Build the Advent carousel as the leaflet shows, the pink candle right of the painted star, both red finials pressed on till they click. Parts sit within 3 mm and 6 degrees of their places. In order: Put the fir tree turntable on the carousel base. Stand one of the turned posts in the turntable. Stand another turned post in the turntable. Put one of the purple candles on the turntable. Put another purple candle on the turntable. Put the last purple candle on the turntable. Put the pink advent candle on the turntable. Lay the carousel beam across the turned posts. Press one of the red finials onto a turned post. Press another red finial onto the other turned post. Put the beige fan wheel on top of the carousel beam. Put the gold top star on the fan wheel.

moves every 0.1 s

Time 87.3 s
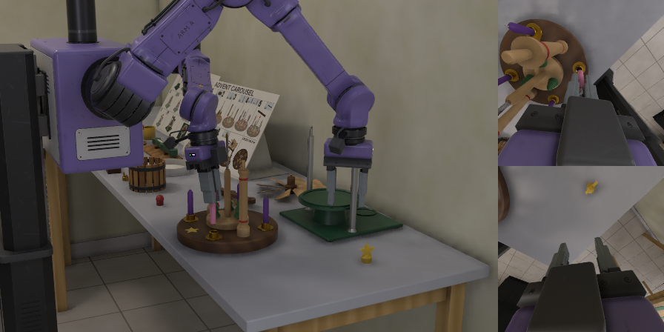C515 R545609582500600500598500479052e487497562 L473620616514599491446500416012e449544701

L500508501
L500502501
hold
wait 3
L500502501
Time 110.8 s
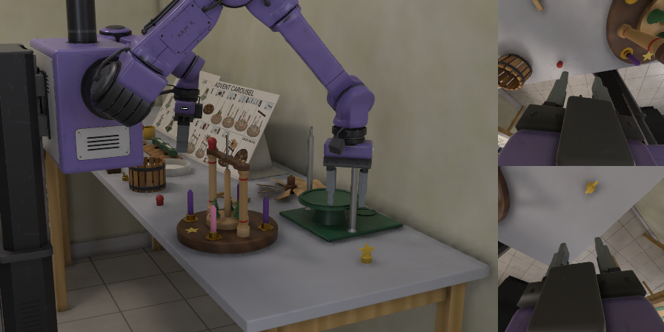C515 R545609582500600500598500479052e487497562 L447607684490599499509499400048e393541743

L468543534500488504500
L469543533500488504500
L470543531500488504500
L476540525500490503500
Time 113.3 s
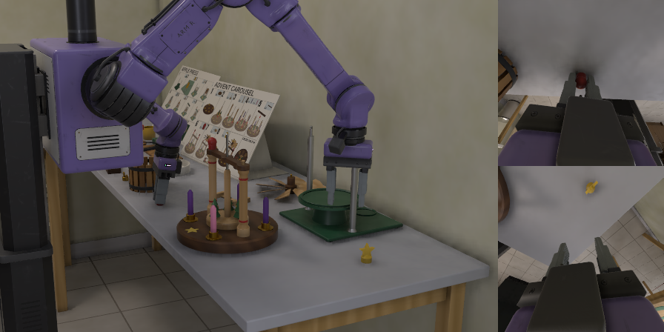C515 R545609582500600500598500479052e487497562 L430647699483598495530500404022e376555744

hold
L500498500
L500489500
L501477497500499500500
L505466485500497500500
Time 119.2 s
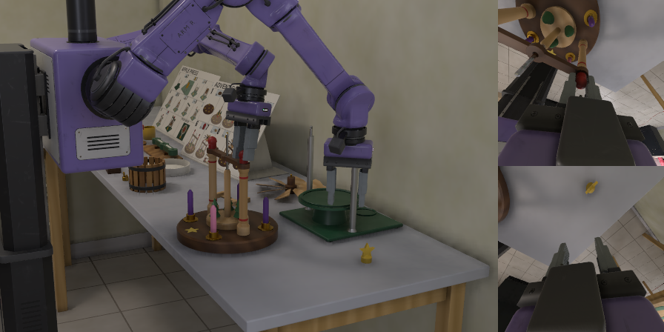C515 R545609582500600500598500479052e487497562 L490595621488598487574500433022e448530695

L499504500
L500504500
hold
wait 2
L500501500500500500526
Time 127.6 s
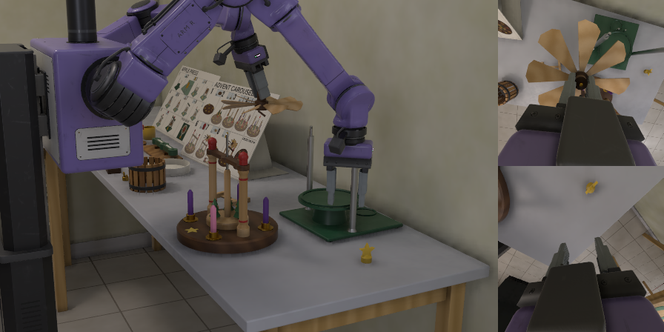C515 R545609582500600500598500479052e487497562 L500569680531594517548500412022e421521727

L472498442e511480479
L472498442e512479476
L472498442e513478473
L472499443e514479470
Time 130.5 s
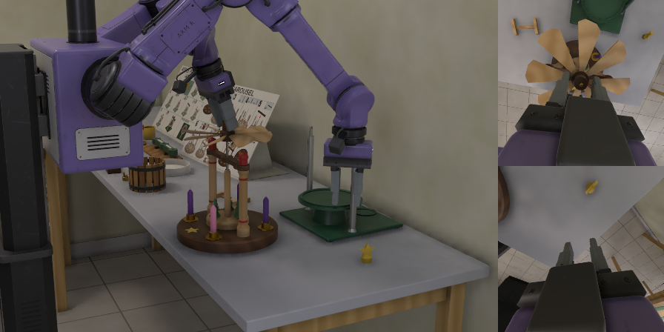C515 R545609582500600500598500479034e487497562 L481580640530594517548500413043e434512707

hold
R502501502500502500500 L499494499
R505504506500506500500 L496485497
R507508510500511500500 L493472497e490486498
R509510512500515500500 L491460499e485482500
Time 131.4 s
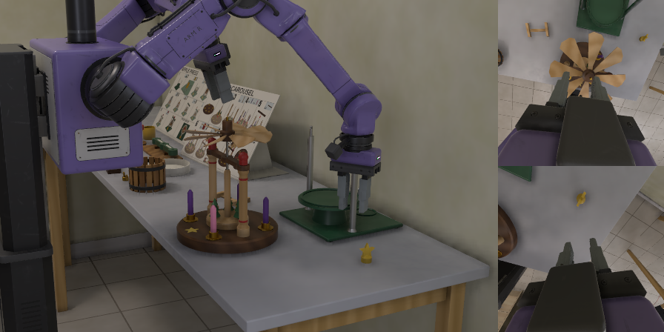C515 R550614589500600500587500450034e491502571 L478565649527595515549500413043e424508715

R512511515500521500500 L499505565496500508500e469525544
R511511514500521500500 L499507564497500507500e469526539
R511511513500521500500 L499508563497500507500e469526534
R511511513501521499500 L499509563497500507500e469525529
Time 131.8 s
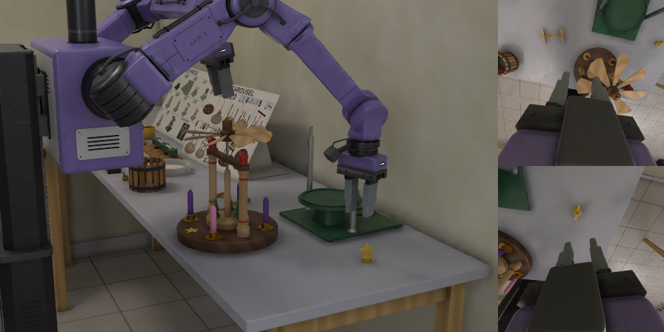C515 R554618594499600500570500429034e494508578 L477567672519598509548499413043e412517730

R511512513500520499500 L499510564497500507500e471524524
R511512513500520500500 L498510564497500507500e473522519
R510513512500520500500 L498509563497499507500e475520516
R509514511500521500500 L499509563497499507500e480518512
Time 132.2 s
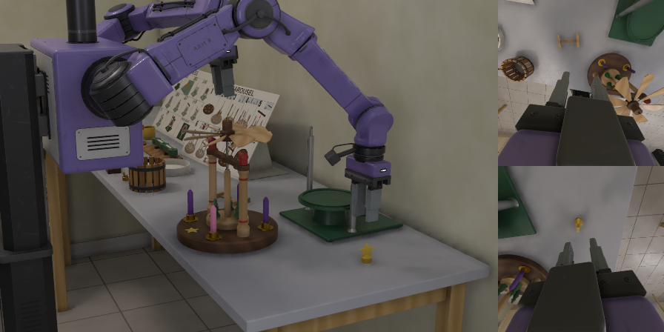C515 R558623599499600500550500413034e496514583 L477570695510599505549499413043e402525738

R507516508500518499500 L499508563498500507500e482515510
R504517504500513499500 L499508562498500507500e486512507
R501514501500508499500 L499507555498500506500e490510505
R500508499 L499507544e493510504
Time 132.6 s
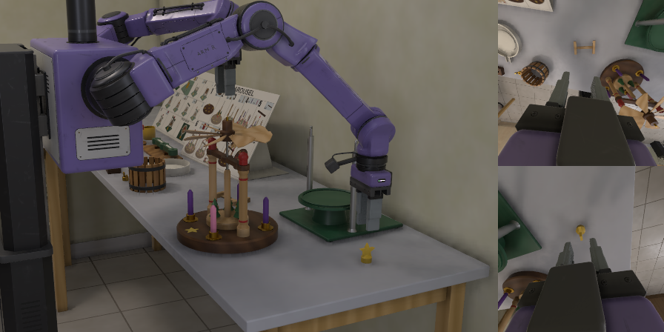C515 R560629601500600499533500406034e497519586 L476573717502600501549500413043e396530741

L499504528499500502500e497505502
L499502514
hold
hold
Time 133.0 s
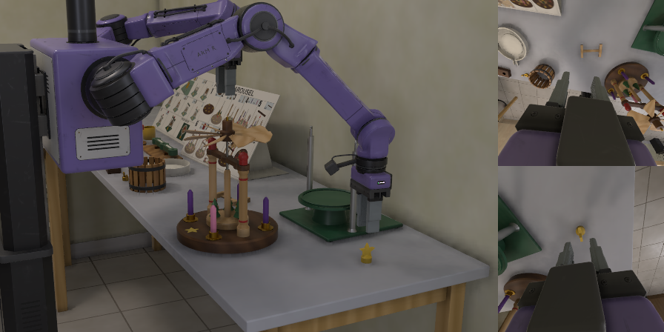C515 R560629601500600500532500405034e498520586 L476574724500600500549500413043e395532742

hold
R500511501501501500500
R500521501
R500530500500501501500
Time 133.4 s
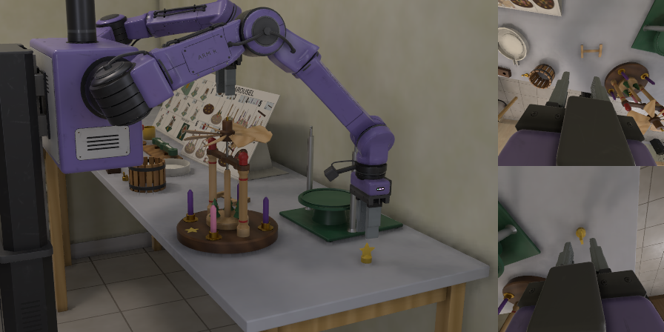C515 R560634601500600500531500405034e499522586 L476574724500600500549500413043e395532741

R501529500500501500500
R500526500
R500520500
R500512500
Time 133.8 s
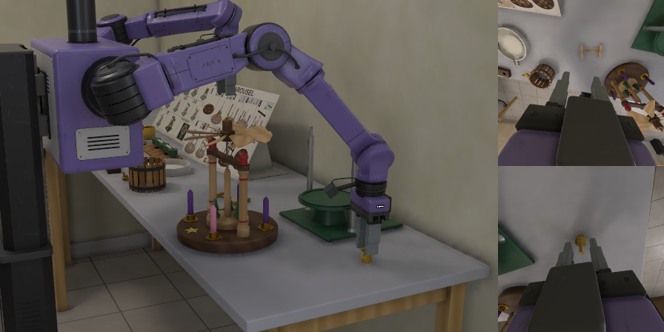C515 R560643601500600500530500405034e501529587 L476574724500600500549500413043e395532741

hold
hold
hold
R500500500500500500466
hold
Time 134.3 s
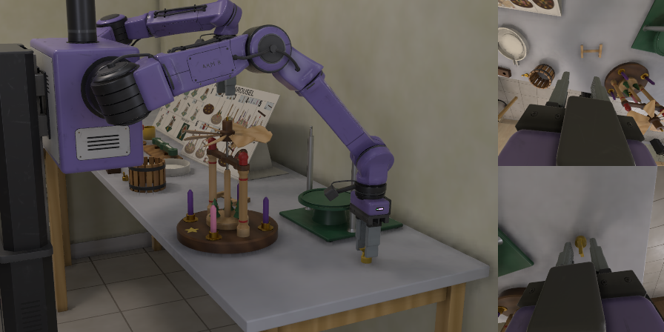C515 R560643601500600500530500405028e501530587 L476574724500600500549500413043e395532741

hold
hold
R500498500
R499488500500499500500
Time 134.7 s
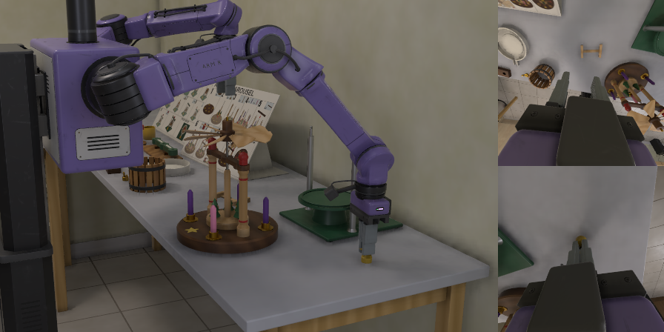C515 R560643601500600500530500405005e501530587 L476574724500600500549500413043e395532741

R499475500500497500500
R499458500500492500500
R499447501500487500500
R498440501500482500500
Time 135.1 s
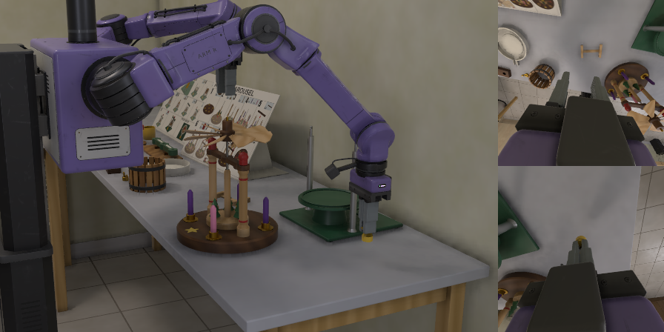C515 R560628601501600501541500409005e498520585 L476574724500600500549500413043e395532741

R497439502500480501500
R495439502499478501500
R494439502499478501500
R492439503500478500500
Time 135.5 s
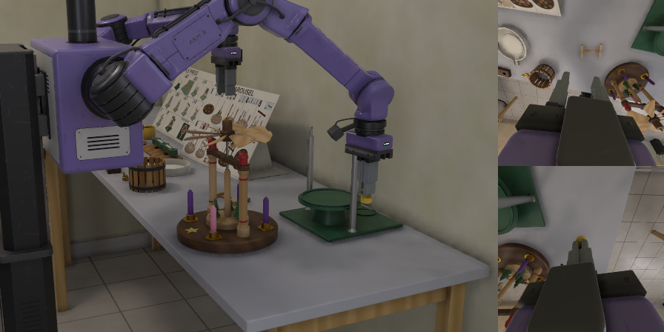C515 R558606602500600500564500423005e492507581 L476574724500600500549500413043e395532741

R489439505500478501500
R486440506500478501500
R483442508500478501500
R479444510500478500500
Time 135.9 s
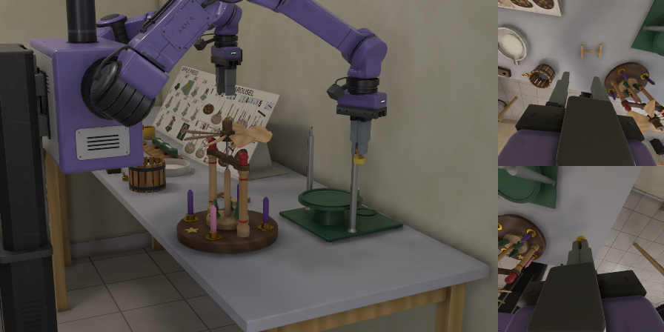C515 R553585604500600501582500443005e483496576 L476574724500600500549500413043e395532741

R474447513500478500500
R468451516499478501500
R462456518499478501500e468479494
R456466522500478501500e467481495
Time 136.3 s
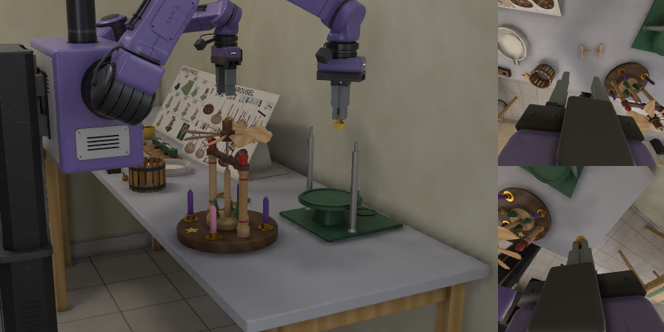C515 R541567610501600500594499467005e473487572 L476574724500600500549500413043e395532741

R451475524500478501500
R447485526500478501500
R446491527500478501500
R445495527500478501500
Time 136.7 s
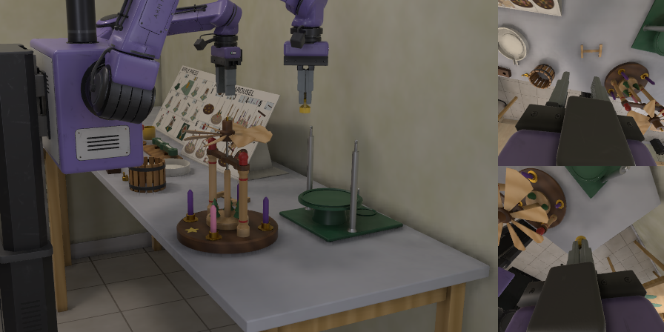C515 R522562619501600500600499494005e461481570 L476574724500600500549500413043e395532741

R444497527500478501500
R444498527500478501500e490495483
R444498527500478501500e502498478
R445497527501478501500e507500480
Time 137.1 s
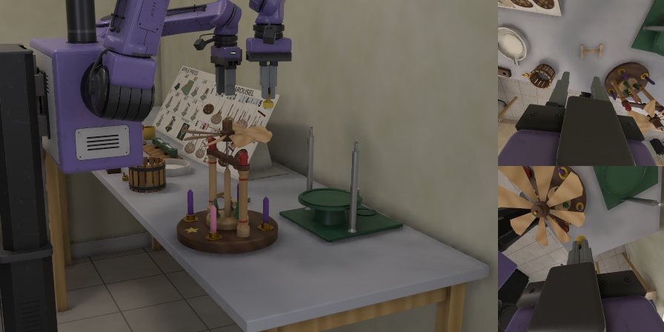C515 R502561629500600500598500521005e455479565 L476574724500600500549500413043e395532741

R445498527501478501500e508502486
R445501527500480501500e514505491
R448504526500482500500e521508495
R464510518500488500500e525509498
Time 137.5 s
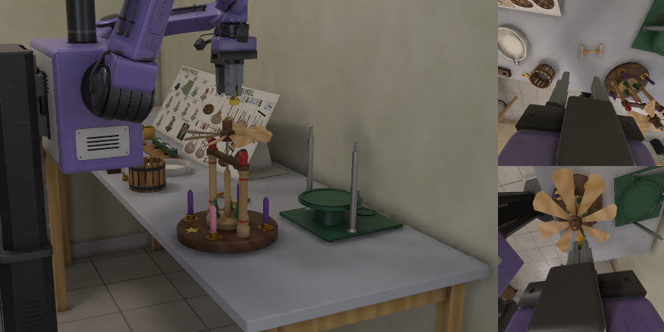C515 R483561638501600499590499544005e459480562 L476574724500600500549500413043e395532741

R481516510501493501500e525509499
R494514503e518507499
hold
hold
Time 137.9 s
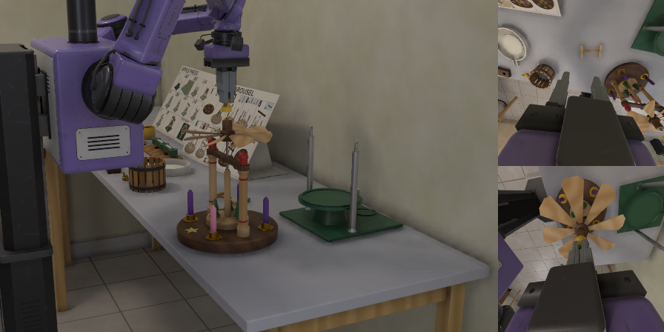C515 R480566639500600500588500548005e466482561 L476574724500600500549500413043e395532741

hold
hold
hold
hold
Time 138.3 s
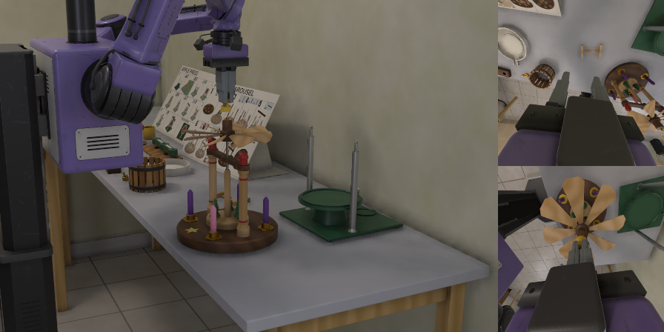C515 R480565639500600500588500548005e466483561 L476574724500600500549500413043e395532741

R502504501
R502507502e509504502
R502511502e513506502
R501512501e513507501
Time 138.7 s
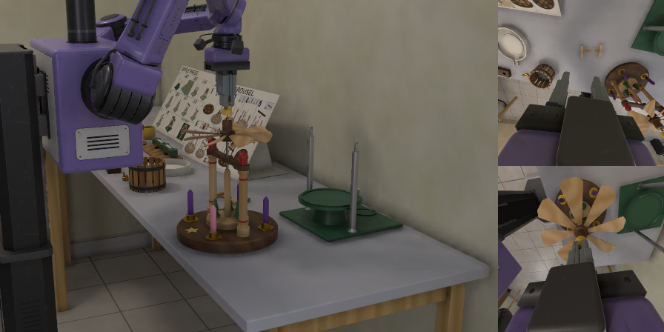C515 R481568640500600500588500548005e468484562 L476574724500600500549500413043e395532741

R501512500e509505501
R500510500
hold
hold
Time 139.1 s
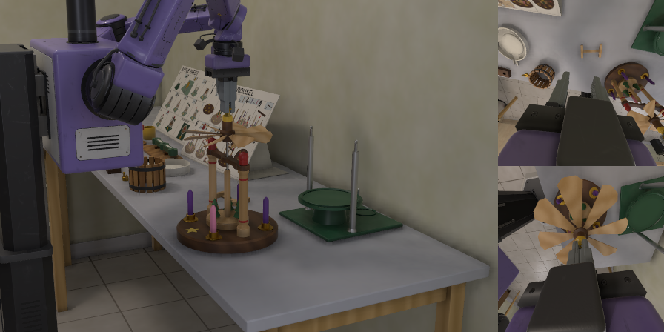C515 R481571640500600500588500548005e471485563 L476574724500600500549500413043e395532741

hold
R500501499
hold
R500501499500500500529
hold
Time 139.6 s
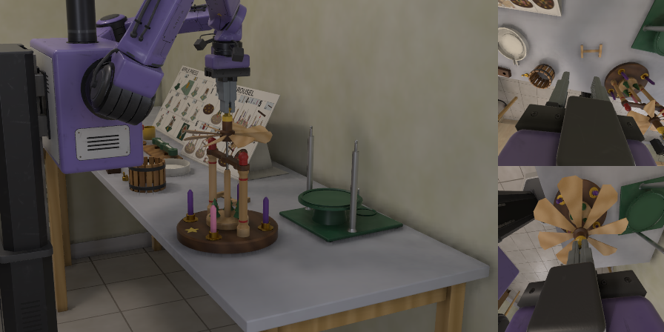C515 R481571640500600500588500548007e471485563 L476574724500600500549500413043e395532741

hold
hold
R500498500
R500489500
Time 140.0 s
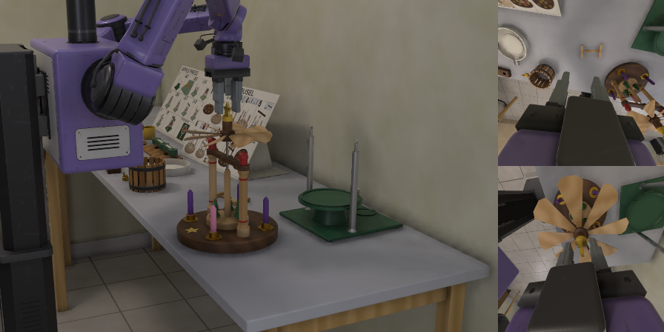C515 R481571640500600500588500548034e471485563 L476574724500600500549500413043e395532741

R501477500e501501492
R507465497500502500500e506503485
R516460493500504500500e512508481
R532468486500508500500e514509480
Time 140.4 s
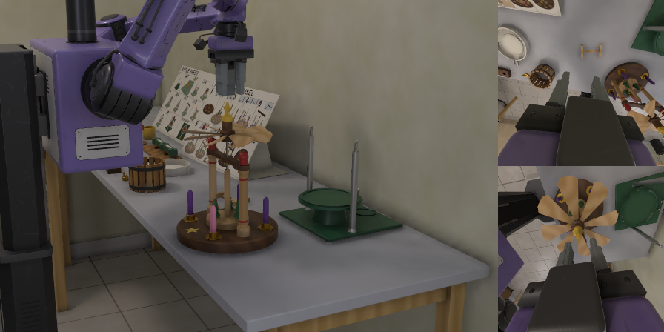C515 R484559639500600501589500545034e472486558 L476574724500600500549500413043e395532741

R546481480500511500500e513510482
R556492477499512500500
R558497476499512500500
R558499476499512500500
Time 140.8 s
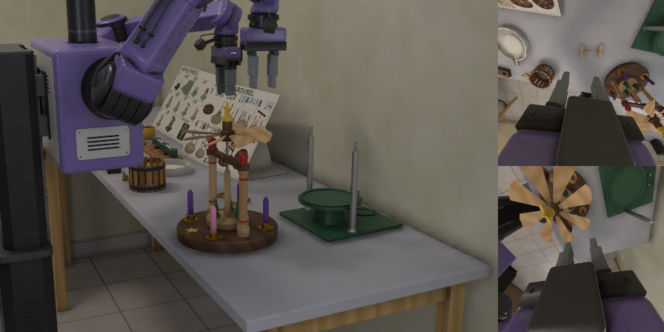C515 R504556631499600500595500531034e477489552 L476574724500600500549500413043e395532741

R558500475500513500500
R558501475500513499500
R558501475500513499500
R558501476499512499500e516513500
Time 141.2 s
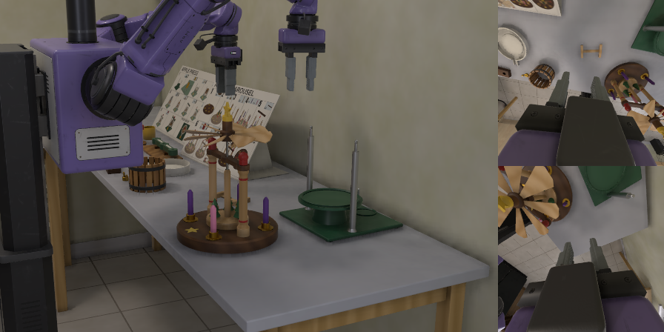C515 R525556622499600500599501516034e481493550 L476574724500600500549500413043e395532741

R558501476499512500500e517514503
R558502476500512500500e516513507
R555502477500512499500e513511511
R545501481500509499500e511510511
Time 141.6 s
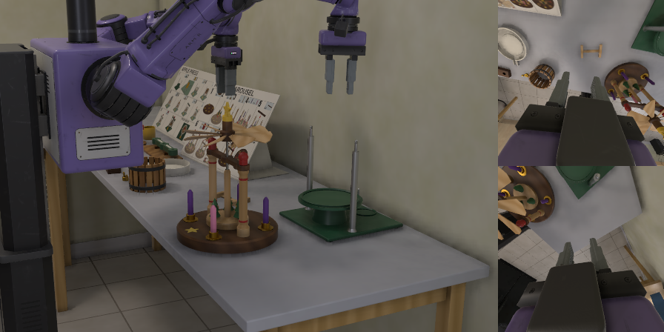C515 R545556614499600500600501501034e487498552 L476574724500600500549500413043e395532742

R534501486500506499500
R519500492
R508500497
hold
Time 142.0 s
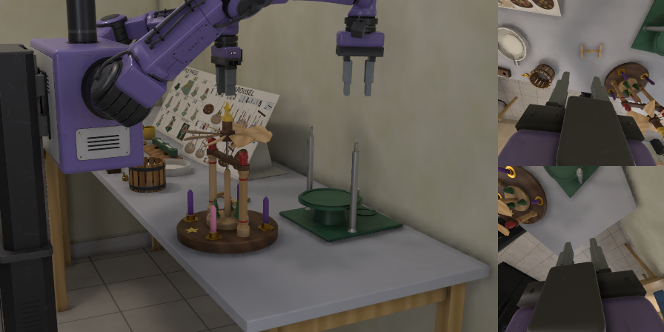C515 R552556611499600500600501497034e490500555 L476574724500600500549500413043e395532741

hold
hold
hold
hold
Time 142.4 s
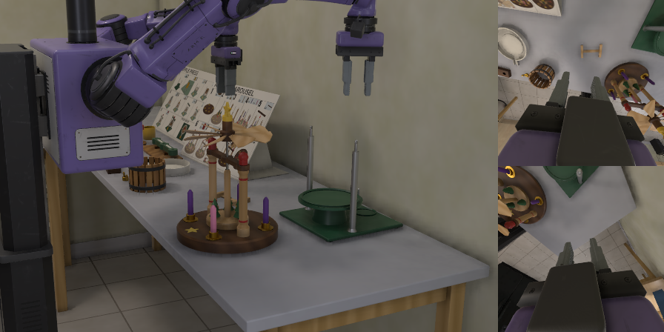C515 R552556611500600500600500497034e489500555 L476574724500600500549500413043e395532741

hold
hold
hold
hold
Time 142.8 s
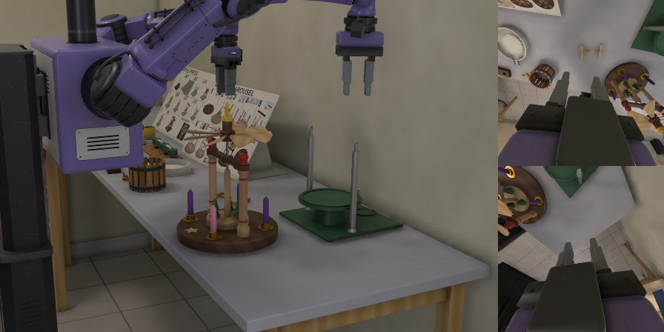C515 R552556611500600500600500497034e489500555 L476574724500600500549500413043e395532741

done
